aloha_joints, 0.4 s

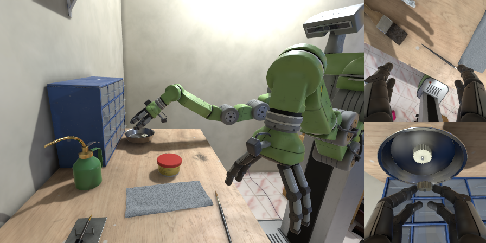R joints -3 49 20 49 157 80 68, 859 -161 89, 76 3 -64, -4 100 0, 27, tips 18 -22 146, 18 21 146, -18 12 144, -18 -13 144. L joints 28 25 93 5 75 -164 164, 524 433 127, 8 4 -100, 46 -89 0, 126, tips 18 74 147, 18 -74 147, -18 -74 147, -18 74 147. Torso joints 575. Camera 739 729 376, -12 -95 -29, -99 11 5
[0.492, 0.444, 1.626, 0.083, 1.308, -2.870, 2.868, 1.00, 0.018, 0.074, 0.147, 0.018, -0.074, 0.147, -0.018, -0.074, 0.147, -0.018, 0.074, 0.147, -0.048, 0.861, 0.341, 0.848, 2.740, 1.392, 1.180, 0.22, 0.018, -0.022, 0.146, 0.018, 0.021, 0.146, -0.018, 0.012, 0.144, -0.018, -0.013, 0.144, 0.575]

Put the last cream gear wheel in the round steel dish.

[0.492, 0.445, 1.626, 0.083, 1.307, -2.870, 2.868, 1.00, 0.018, 0.074, 0.147, 0.018, -0.074, 0.147, -0.018, -0.074, 0.147, -0.018, 0.074, 0.147, -0.043, 0.866, 0.338, 0.844, 2.744, 1.386, 1.179, 0.10, 0.018, -0.016, 0.144, 0.018, 0.013, 0.144, -0.018, 0.011, 0.144, -0.018, -0.013, 0.143, 0.575]
